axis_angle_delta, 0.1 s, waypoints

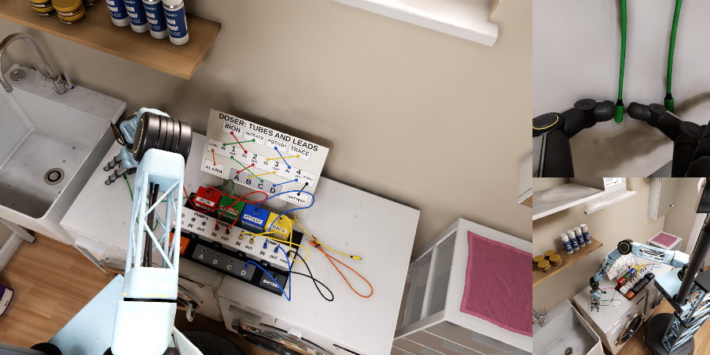R 493 659 4, -6 7 -100, -83 55 9, 14, tips 0 -19 157, 30 124 157, 0 18 160, -30 124 158. Base. Camera 169 -161 1401, 39 28 -88, 64 -76 5

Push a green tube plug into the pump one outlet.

position: -0.1 -0.1 0.1; rotation: -0.86 0.48 0.18 0.5; gripper: 1.5; thumb: 0.0 0.0 0.1; index: 0.0 0.0 0.0; middle: 0.0 0.0 0.0; ring: 0.0 0.1 -0.1
base: 0.0 0.0 0.0
